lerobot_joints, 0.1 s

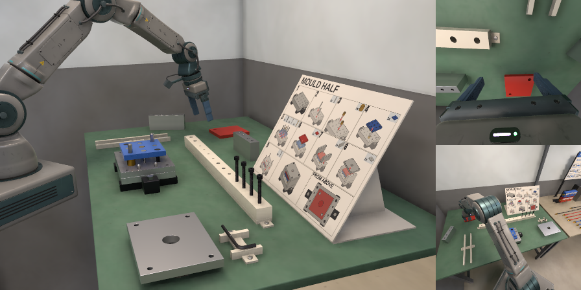R joints 22 42 7 81 -13 44 24, 674 -211 945, 20 -14 -97, 55 84 -1, 110. Torso joints 509. Base. Camera -532 -1006 1263, 82 50 -29, 51 -86 -3
{"j1.pos": 21.9, "j2.pos": 41.8, "j3.pos": 6.9, "j4.pos": 81.0, "j5.pos": -12.8, "j6.pos": 44.3, "j7.pos": 23.9, "grip.pos": 100, "t1.pos": 508.8, "forward.pos": 0.0, "left.pos": 0.0, "turn_left.pos": 0.0}

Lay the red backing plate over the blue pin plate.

{"j1.pos": 20.3, "j2.pos": 49.6, "j3.pos": 6.6, "j4.pos": 68.8, "j5.pos": -14.7, "j6.pos": 45.5, "j7.pos": 26.7, "grip.pos": 100, "t1.pos": 508.6, "forward.pos": 0.0, "left.pos": 0.0, "turn_left.pos": 0.0}
